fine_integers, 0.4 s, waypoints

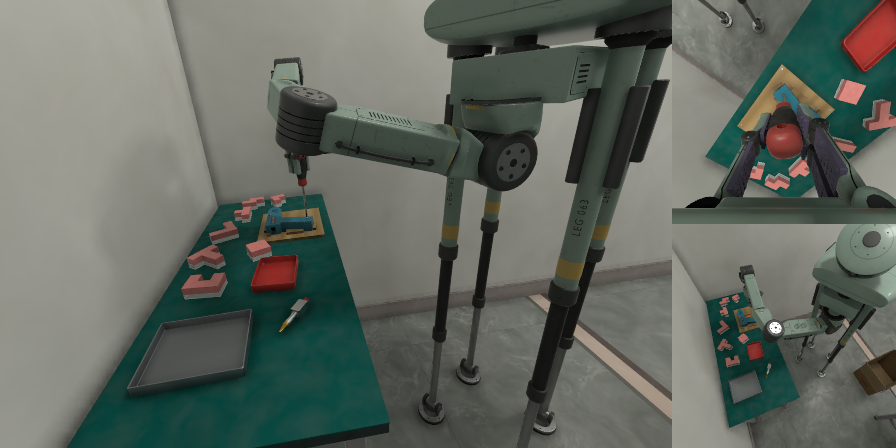R 346 -491 215, 0 0 -100, 100 10 0, 32. Base. Camera 828 260 414, -57 -72 -41, -76 65 -7
34591,-49138,21471,-21116,-23246,-26,3151,0,0,0

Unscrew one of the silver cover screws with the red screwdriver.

34505,-49253,20807,-18442,-25444,-37,2261,-39,-10,-2
